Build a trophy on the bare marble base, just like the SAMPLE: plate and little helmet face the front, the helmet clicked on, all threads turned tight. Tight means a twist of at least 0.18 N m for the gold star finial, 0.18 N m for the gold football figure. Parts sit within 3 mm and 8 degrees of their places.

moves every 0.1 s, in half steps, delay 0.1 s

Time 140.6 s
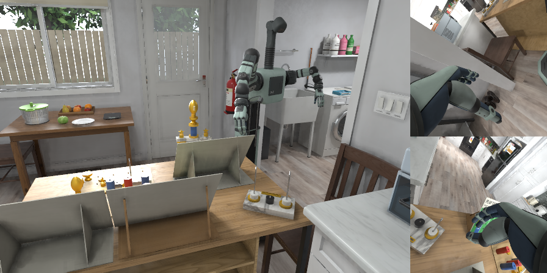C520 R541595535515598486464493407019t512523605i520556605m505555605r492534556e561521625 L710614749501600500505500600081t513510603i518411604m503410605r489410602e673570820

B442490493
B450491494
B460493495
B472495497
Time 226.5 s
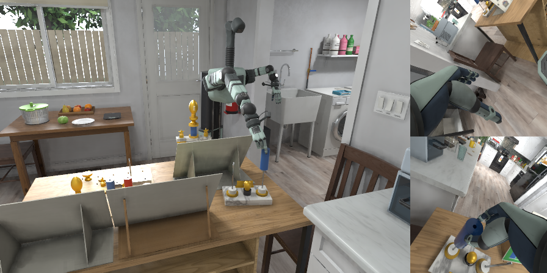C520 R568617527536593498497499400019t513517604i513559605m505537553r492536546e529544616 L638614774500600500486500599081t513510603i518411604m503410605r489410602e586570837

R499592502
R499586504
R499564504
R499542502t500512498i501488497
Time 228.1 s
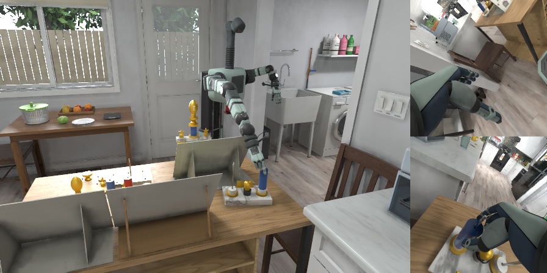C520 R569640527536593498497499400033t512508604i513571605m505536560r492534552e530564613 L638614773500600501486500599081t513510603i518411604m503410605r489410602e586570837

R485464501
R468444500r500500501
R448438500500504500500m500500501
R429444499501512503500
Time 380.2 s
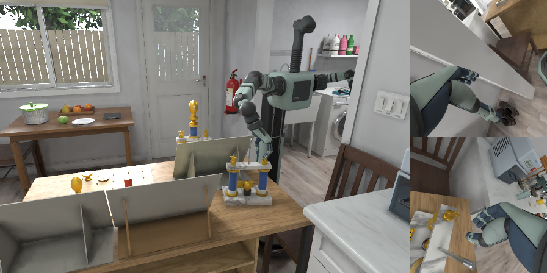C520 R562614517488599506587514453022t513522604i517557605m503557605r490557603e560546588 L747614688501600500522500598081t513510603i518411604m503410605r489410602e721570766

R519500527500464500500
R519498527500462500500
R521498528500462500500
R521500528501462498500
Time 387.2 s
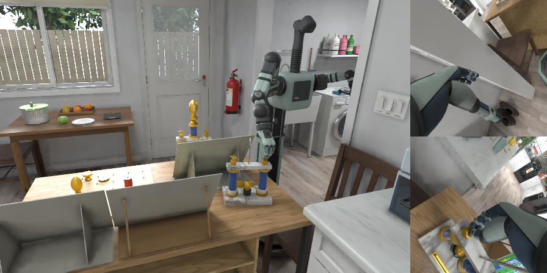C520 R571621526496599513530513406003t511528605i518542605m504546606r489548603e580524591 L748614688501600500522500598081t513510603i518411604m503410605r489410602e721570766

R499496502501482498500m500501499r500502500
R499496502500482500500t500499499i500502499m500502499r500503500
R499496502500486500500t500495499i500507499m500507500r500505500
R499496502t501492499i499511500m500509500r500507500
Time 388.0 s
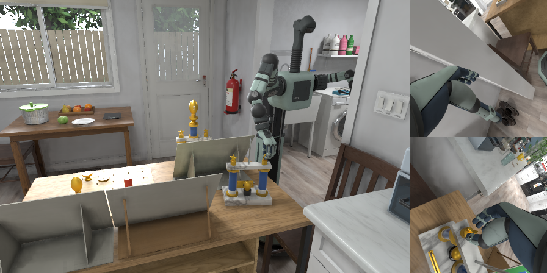C520 R571621526494599512545514412022t512520604i518555605m504556605r489557603e577525590 L747614688501600500522500598081t513510603i518411604m503410605r489410602e721570766

R499496502t500501500
R493478496500506500500
R483452486500514500500i499501500
R471452472498522499500
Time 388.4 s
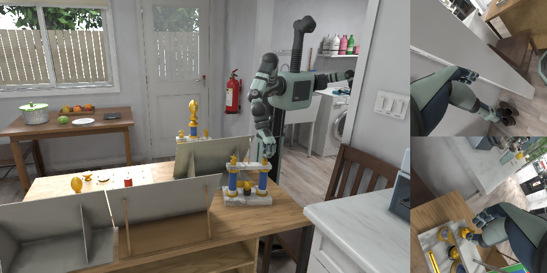C520 R570618525495599512542514410022t512521604i518556605m504556605r490557602e577525591 L747614688501600500522500598081t513510603i518411604m503410605r489410602e721570766

R460474462498532499500
R451496455500538500500
R450502453502540501500
R452500453499538502500
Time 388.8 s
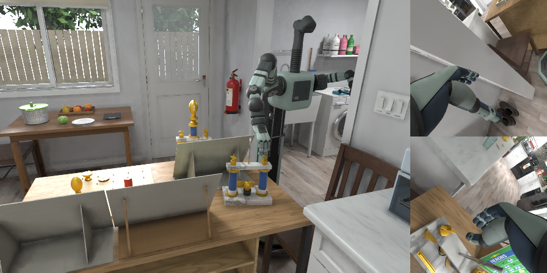C520 R562613517498599513520513403022t512522604i517557605m504556605r490557602e575525591 L748614688501600500522500598081t513510603i518411604m503410605r489410602e721570766

R453500458499538502500
R450500478499538502500
R449500501497538501500
R448500524498538499500
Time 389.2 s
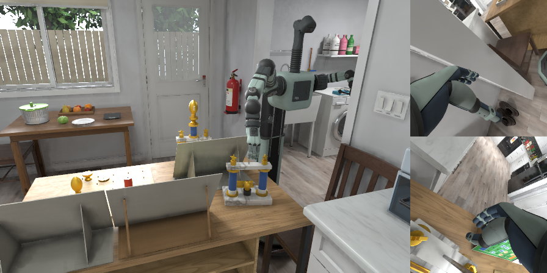C520 R551613510501599514492514401022t512522604i517557605m504556605r490557602e573532588 L747614688501600500522500598081t513510603i518411604m503410605r489410602e721570766

R446500537500540500500
R446500544500540500500
R448500544499538502500
R448502544499538502500
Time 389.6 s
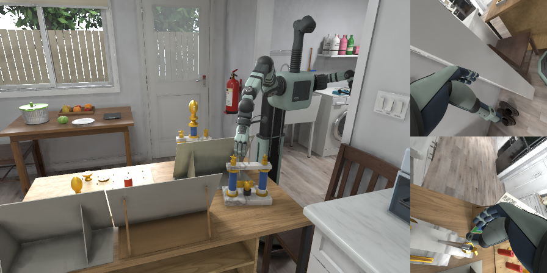C520 R541614517506599512465514408022t512522604i517557605m504556605r490557602e572528590 L747614688501600500522500598081t513510603i518411604m503410605r489410602e721570766

R449502543499538502500
R463500532500528500500
hold
hold
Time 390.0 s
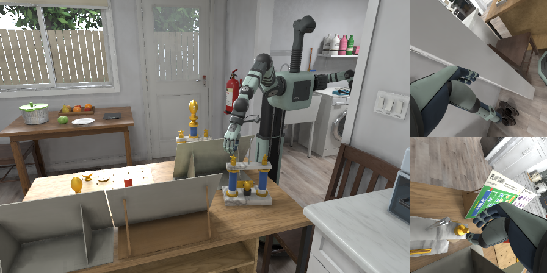C520 R532614524508599511445513418022t512522604i517557605m504556605r490557602e570526593 L747614688501600500522500598081t513510603i518411604m503410605r489410602e721570766

hold
hold
R508510496
R513522492500498500500t500501500i500498500m500498500r500499500
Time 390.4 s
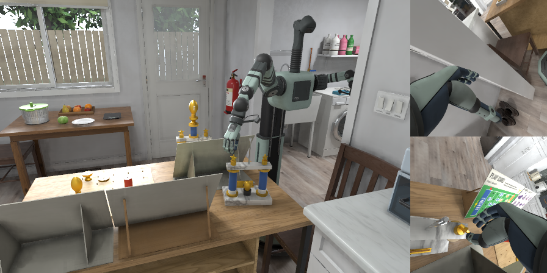C520 R532614524508599511445513418022t512522604i517557605m504556605r490557602e570526593 L747614688501600500522500598081t513510603i518411604m503410605r489410602e721570766

R511532493t500504500i500495500m500495500r500496500
R505532497
R500520500t500504500i500495500m500495500r500496500
R499506502t500504500i500495500m500495500r500496500
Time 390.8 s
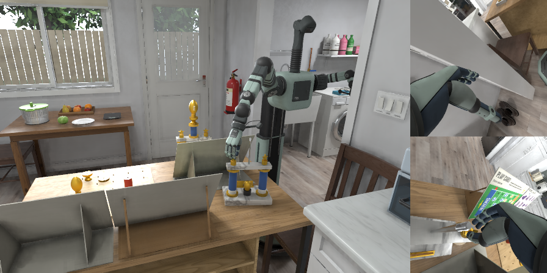C520 R534621522508599511445514418015t512525604i517552605m504552605r490553602e571529590 L747614688501600500522499598081t513510603i518411604m503410605r489410602e721570766

R499502504i500495500m500495500r500496500
Rt500503500i500495500m500495500r500496500
Rt500504500i500494500m499495500r500495500
Ri500494500m499495500r500495500
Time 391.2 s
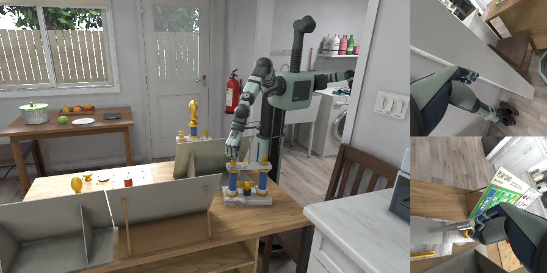C520 R534621522508599511445514417005t513528604i517547606m504547605r490549602e570530590 L747614688501600500522500598081t513510603i518411604m503410605r489410602e721570766

Rt500501500m500499499r500495500
Rt501508497i500495497m501498498r500493500
Rt502517493i500491495m501496497
Rt503524489i499488493m500494496r500497498
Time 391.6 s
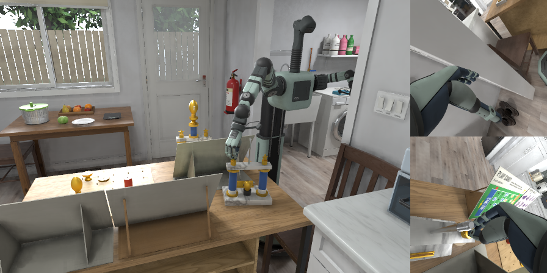C520 R534621522508599511445514417002t512529604i517544606m504545605r489544603e570530590 L747614688501600500522500598081t513510603i518411604m503410605r489410602e721570766

Rt503523490i499488494m500494497r501495498
R501498503r501494497
Rr501495498
hold
Rr501495498
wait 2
R499498502500510500500
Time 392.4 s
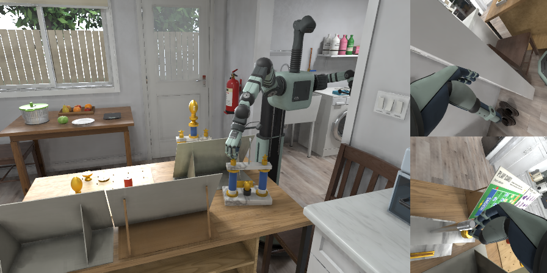C520 R534622522508599511445514417001t513530604i518544605m503544604r489543603e571530590 L747614688501600500522500598081t513510603i518411604m503410605r489410602e721570766

R497498501500524500500
R497498501500534500500
R496498501500538500500i498489495m500495498r502493497
R496498501500534500500
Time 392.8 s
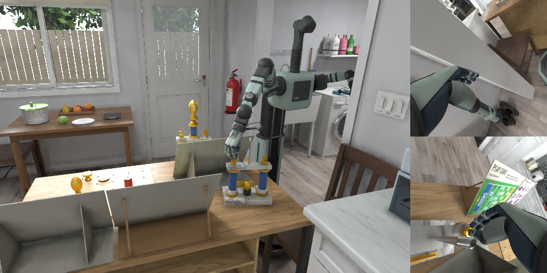C520 R534621522509599510432514428001t511529604i518542604m503544605r489546603e572531589 L747614688501600500522500598081t513510603i518411604m503410605r489410602e721570766

R497498503500526500500i499492497r502491496
R499498504500490500500i500494498m501495498
Rt507525490i500495498r501490495
Rt507525489
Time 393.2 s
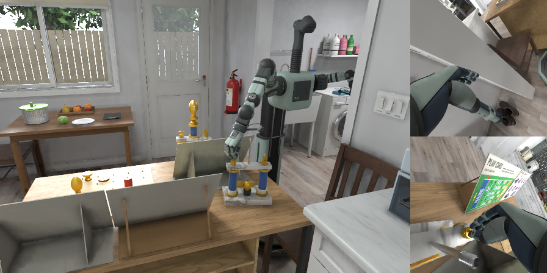C520 R533621522510599510429514431001t511528604i517541604m503544605r490546603e574531588 L748614688501600500522499598081t513510603i518411604m503410605r489410602e721570766

R499500502i499493496
hold
R499498502500498500500t503514495i500496498m500497498r501496498
R499498502500492500500t501501500i501500500m500499500r500499500
R499496502500486500500t500499500i501500500m500501500r500501500
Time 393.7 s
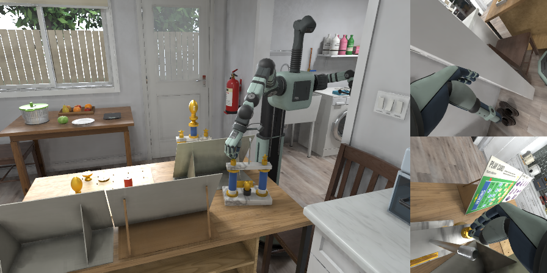C520 R534621522509599510430514430001t511529604i516542604m504544605r489546603e573531588 L747614688501600500522500598081t513510603i518411604m503410605r489410602e721570766

R499496502499482497500i500501500
R499496502499480497500t500500499i500501500m500502500r500502500
R499494502500480500500t500499500i500501500m500502500
R499494502500486500500t500496500i500505500m500505500r500505500
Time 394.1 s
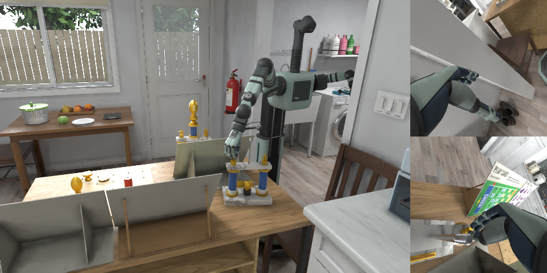C520 R533621522509599511439514422005t511526605i517543604m504545605r489547603e571530589 L747614688501600500522500598081t513510603i518411604m503410605r489410602e721570766

R501494503500492500500t501493500i500511501m500509500r500508499
Ri500512501m500509500
Rt501498500r500506500
hold
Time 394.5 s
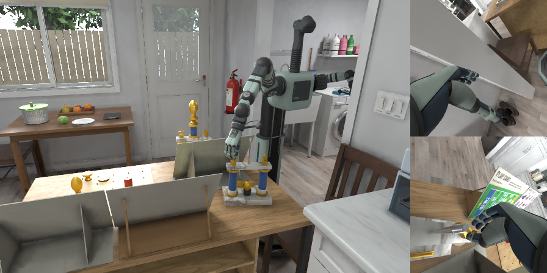C520 R533620522508599512445514418019t512521604i517552605m504553605r489554602e570530590 L747614688501600500522500598081t513510603i518411604m503410605r489410602e721570766

hold
Rt500501500
R500484500
R503456497499498497500
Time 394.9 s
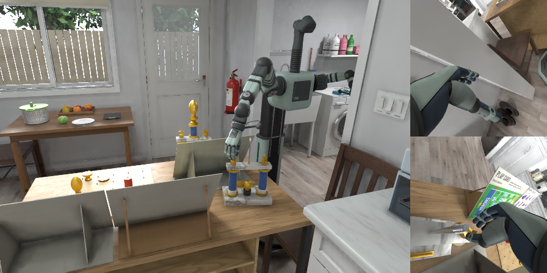C520 R534620522508599512445514418022t512521604i517556605m504556605r489557603e570530590 L747614688501600500522500598081t513510603i518411604m503410605r489410602e721570766

R503444497497498497500
R502464501
hold
hold
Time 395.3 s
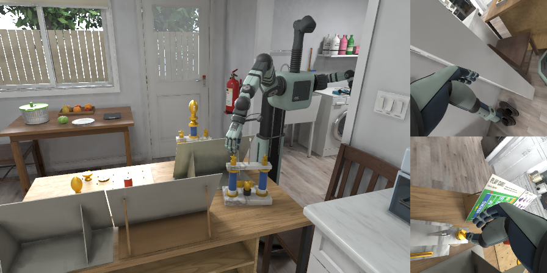C520 R534612521509599510446514417022t512521604i517556605m504556605r489557603e571526593 L747614689501600500522500598081t513510603i518411604m503410605r489410602e721570766

hold
hold
hold
Rt500498501i500504501m500498499r500500499
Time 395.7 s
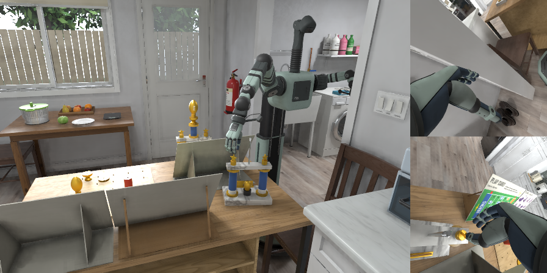C520 R534612521509599511446514417022t512521604i517556605m504556605r489557603e571526593 L747614688501600500522499598081t513510603i518411604m503410605r489410602e721570766

Rt500489502i499514502m500488490r501491495
R499498502t500477501i497525501m501480474r502478480
Rt501472498i496527497m501484467r502478466
Rt501477497i497519496m501492472r502486461
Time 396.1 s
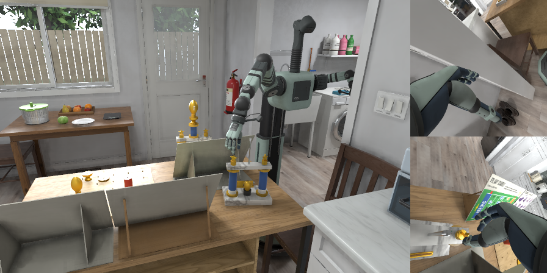C520 R534612521509599510446514417038t512507607i516575608m504540588r490541591e571526593 L747614688501600500522500598081t513510603i518411604m503410605r489410602e721570766

Rm501499481r501496474
Ri499506498r500501488
Rr500501495
R500494500t499501500i499499500m500500498
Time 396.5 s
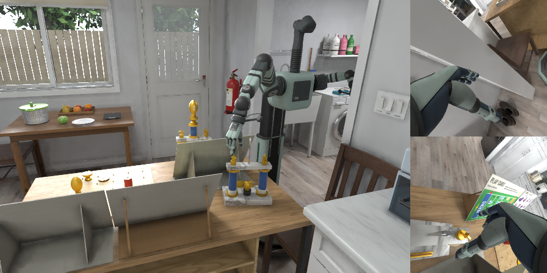C520 R534612521509599510446514417059t513490603i513586605m505537564r492533558e571526593 L747614688501600500522500598081t513510603i518411604m503410605r489410602e721570766

R510468488494494494500t500505501i500495501
R521438473485488487500t500508501i500495501
R530424463483486482500t500506501
R537426457481484481500t500512502i500494501m500500498r500500498
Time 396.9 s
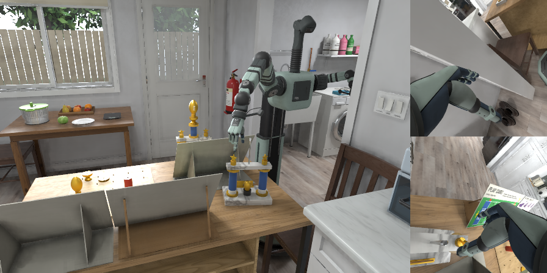C520 R537604517514599505451511414050t513495604i513579607m505537562r492534556e569523595 L747614688501600500522500598081t513510603i518411604m503410605r489410602e721570766

R542436448481482481500t500501500i500504499m500499500r500500499
R543450442481484481500t500503500i500504499m500500501
R529470461487490488500t500510500i500497500m500500499r500500499
Rt500498500i500505499m500501500r500500501
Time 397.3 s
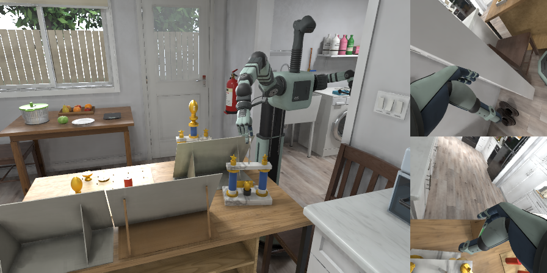C520 R546591506527596494462505407044t513500605i513578607m505536562r492534555e565524597 L747614688501600500522500598081t513510603i518411604m503410605r489410602e721570766

Rt500499500i500504499
Rt500492499i500508498m500500501
Ri500502498
Ri500501499
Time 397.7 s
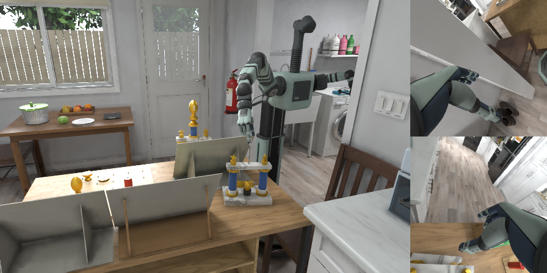C520 R547591505528596493463504407046t513500605i513581606m505537562r492534556e564524597 L747614688501600500522500598081t513510603i518411604m503410605r489410602e721570766

B498500500
B490500500
B478499500
B465498500
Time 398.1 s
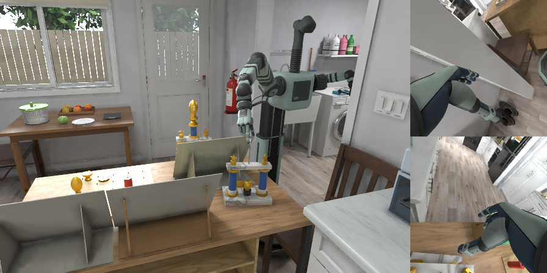C520 R546592506528596494463505407049t513497604i513581605m505537562r492534556e563524598 L747614689500600501522499598081t513510603i518411604m503410605r489410602e721570768

R494492513 B454498500
R494494511499500497500 B445498500
B439498500
B435498500
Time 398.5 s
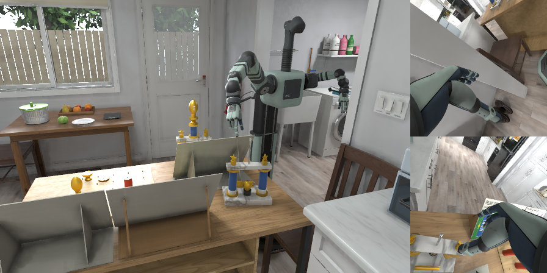C520 R535591525529596493463504407049t513497604i513581605m505537562r492534556e554524614 L736614708501600500522500598081t513510603i518411604m503410605r489410602e711570784

B433497500
B434497500
B437498500
B442498500
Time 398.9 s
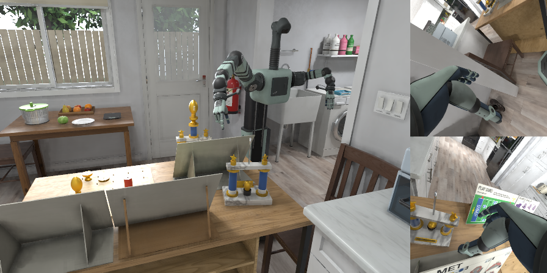C520 R522591549529596493463504407049t513497604i513581605m505537562r492534556e540524638 L722614732501600500522500598081t513510603i518411604m503410605r489410602e698570807

B450498500
R503500499 B460498500
B471499500
B484499500
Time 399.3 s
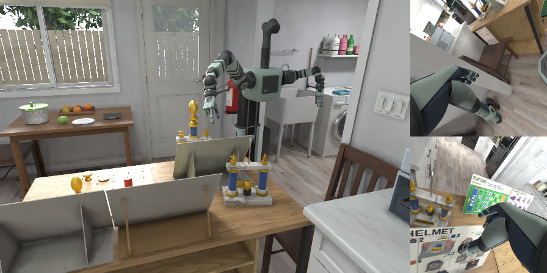C520 R511590567529596493463504407049t513497604i513581605m505537562r492534556e530524657 L712614750501600500522500598081t513510603i518411604m503410605r489410602e687570826

hold
B499495500
B499489501
B497483502
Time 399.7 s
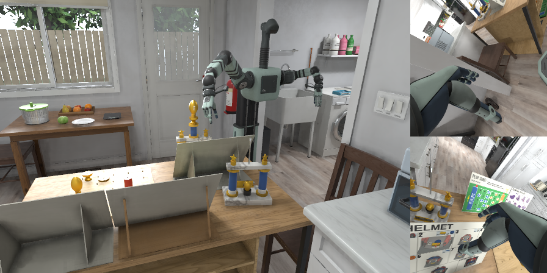C520 R510591568528596493463504407049t513497604i513581605m505537562r492534556e527525660 L711615751500600500522500598081t513510603i518411604m503410605r489410602e685570829

B495477502
B493471502
B491465503
B491460504
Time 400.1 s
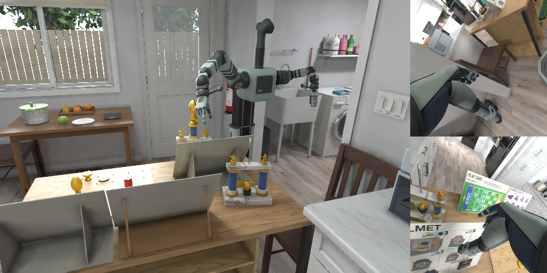C520 R501591565528596493464504407049t513497604i513581605m505537562r492534556e518524657 L700614749501600500521500598081t513510603i518411604m503410605r489410602e675570827

B490455504
B489450505
B488446505
B487442506
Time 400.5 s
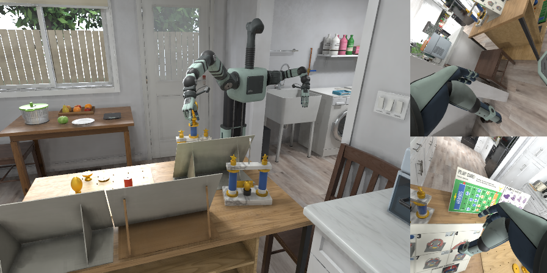C520 R484591558528596494465504406049t513497604i513581605m505537562r492534556e502524651 L681614745500600500520500598081t513510603i518411604m503410605r489410602e656570823

B486439506
B485436506
B485434506
B485432506
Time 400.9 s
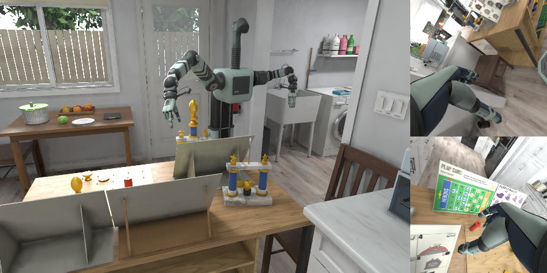C520 R461591549529596494467504406049t513497604i513581605m505537562r492534556e478524643 L655614740501600500518500598081t513510603i518411604m503410605r489410602e630570818

B485430507
B484429507
B484429507
B484430506
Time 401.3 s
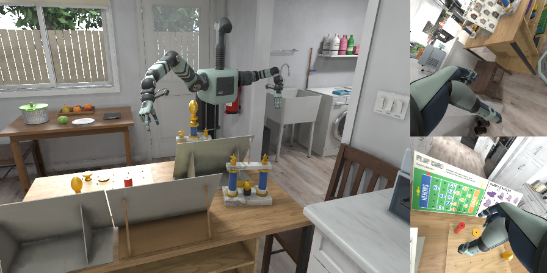C520 R436591539529596495468505405049t513497604i513581605m505537562r492534556e452524633 L626614733501600500516499599081t513510603i518411604m503410605r489410602e600570810

B484431506
B485432506
B485433506
B486436506
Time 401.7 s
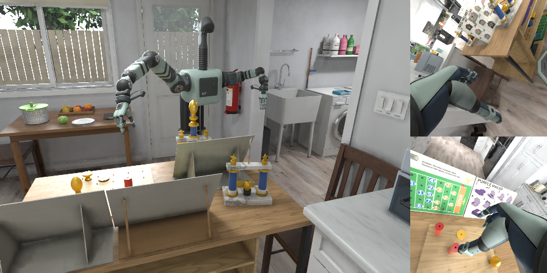C520 R411591528529596495470504405049t513497604i513581605m505537562r492534556e425524622 L598614726501600500514500599081t513510603i518411604m503410605r489410602e570570803

B486439506
B487443506
B488447505
B489450505
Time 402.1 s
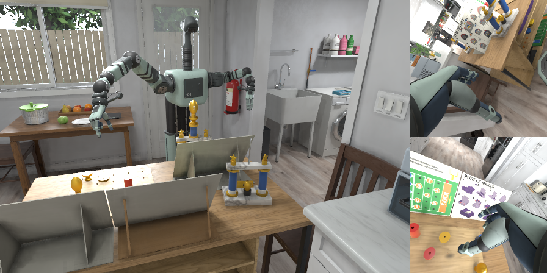C520 R390591518529596496472505404049t513497604i513581605m505537562r492534556e402524613 L573614719501600500512499599081t513510603i518411604m503410605r489410602e543570795

B490455504
B491461504
B493466503
B494472503
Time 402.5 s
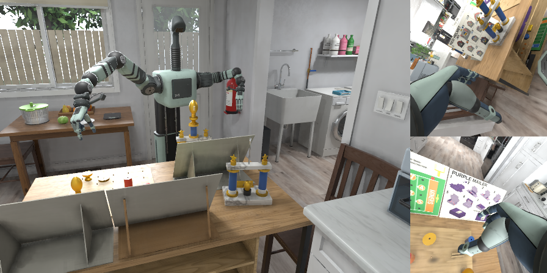C520 R375591511529596496473505404049t513497604i513581605m505537562r492534556e384524605 L556614714501600501511499599081t513510603i518411604m503410605r489410602e524570790

B495477502
B496484501
B497490501
hold
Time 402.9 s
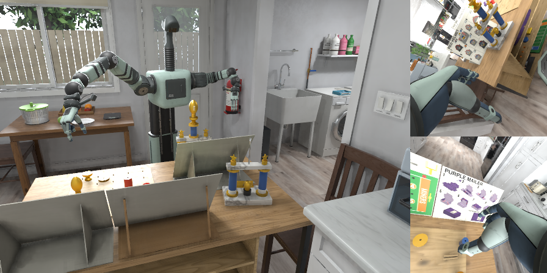C520 R368591507529596497473505404049t513497604i513581605m505537562r492534556e376524601 L547614711501600500511499599081t513510603i518411604m503410605r489410602e514570786

hold
hold
hold
hold
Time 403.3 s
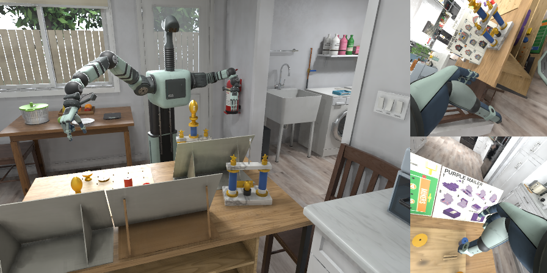C520 R368591508529596496474504404049t513497604i513581605m505537562r492534556e375524601 L547614712500600500511500599081t513510603i518411604m503410605r489410602e513570786

hold
hold
hold
hold
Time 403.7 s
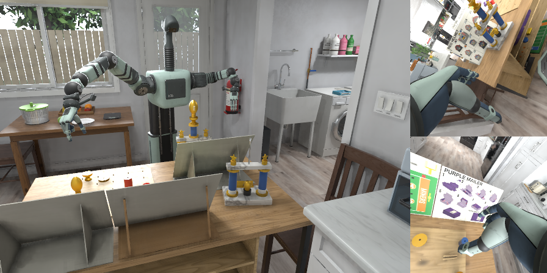C520 R368591507529596497474505404049t513497604i513581605m505537562r492534556e375524601 L547614712501600500511500599081t513510603i518411604m503410605r489410602e513570786

R528528505498500499500
R554560509497498497500
R558584508
R546594506499498497500
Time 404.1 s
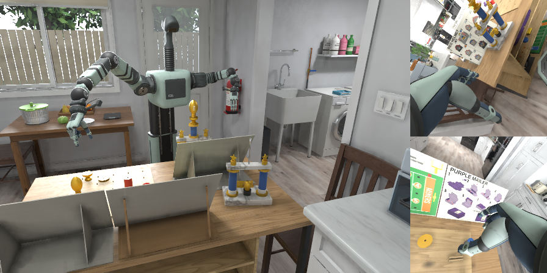C520 R375599508530595496474504403049t513497604i513581605m505537562r492534556e377525600 L547614712501600500511500599081t513510603i518411604m503410605r489410602e513570786

R539604508497498497500
R535604509497498497500
R533604508497498497500
R532604506497498497500
